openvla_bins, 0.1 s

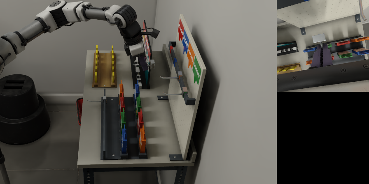R 25 -100 1288, 32 74 60, 8 61 -79, 3. Base. Camera 971, 6 -79 -61

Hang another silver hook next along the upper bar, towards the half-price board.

141 121 124 128 127 128 1 128 128 128
